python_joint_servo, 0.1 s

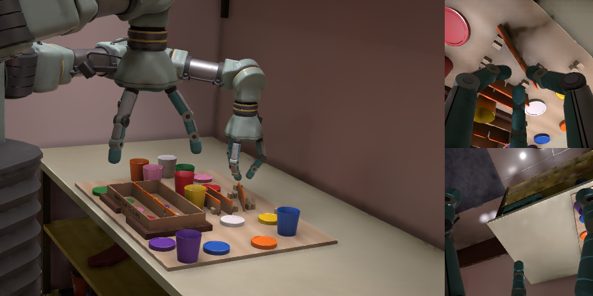R joints 112 4 -87 85 -109 119 132, 449 57 312, 0 0 -100, 0 100 0, 142, tips 0 -82 147, 71 41 147, -71 41 147. L joints 80 86 -87 65 -118 100 -21, 348 708 88, 1 0 -100, 86 50 0, 22, tips 0 19 146, 17 -10 147, -16 -10 146. Torso joints 363. Base. Camera 1019 -914 598, -40 88 -25, 90 42 6
right.servo_j([1.958, 0.078, -1.516, 1.477, -1.895, 2.075, 2.302])
right.gripper.move(0.142)
right.move_thumb(0.000, -0.082, 0.147)
right.move_index(0.071, 0.041, 0.147)
right.move_middle(-0.071, 0.041, 0.147)
left.servo_j([1.399, 1.501, -1.523, 1.139, -2.062, 1.737, -0.371])
left.gripper.move(0.022)
left.move_thumb(0.000, 0.019, 0.146)
left.move_index(0.017, -0.010, 0.147)
left.move_middle(-0.016, -0.010, 0.146)
torso.move(0.363)
base.move(0.000, 0.000, 0.000)

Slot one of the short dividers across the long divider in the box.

left.servo_j([1.347, 1.491, -1.539, 1.131, -2.005, 1.653, -0.336])
left.move_index(0.017, -0.010, 0.146)
left.move_middle(-0.017, -0.010, 0.146)
